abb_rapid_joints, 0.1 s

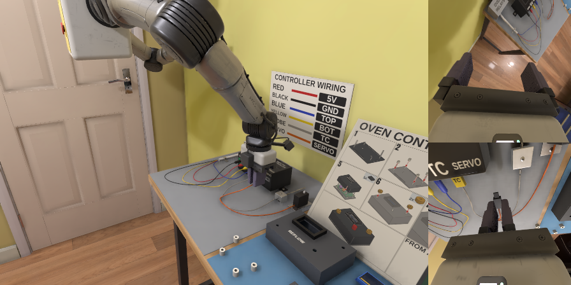R joints 21 80 -66 98 70 -48 20, 311 -537 67, 0 -1 -100, 4 -100 1, 11. L joints 50 27 -58 121 -117 79 19, 426 -11 326, 11 -59 -80, -87 -45 21, 94. Torso joints 572. Base. Camera -116 -1053 460, 45 81 -38, 87 -49 -1
T_ROB_R: MoveAbsJ [20.9,80.3,-66.5,97.7,69.9,-47.8,20.5], vmax, fine, tool0;
T_ROB_R: g_MoveTo 10.9;
T_ROB_L: MoveAbsJ [49.6,26.5,-57.9,120.9,-116.6,78.7,18.8], vmax, fine, tool0;
T_ROB_L: g_MoveTo 94.0;
Set_torso [571.9];
Set_base [0.0,0.0,0.0];

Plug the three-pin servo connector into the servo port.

T_ROB_R: MoveAbsJ [25.6,77.4,-70.4,97.6,67.9,-49.3,25.5], vmax, fine, tool0;
T_ROB_R: g_MoveTo 0.0;
T_ROB_L: MoveAbsJ [49.7,26.5,-57.8,121.0,-116.5,78.8,18.8], vmax, fine, tool0;
Set_torso [570.7];
Set_base [0.1,0.0,0.0];
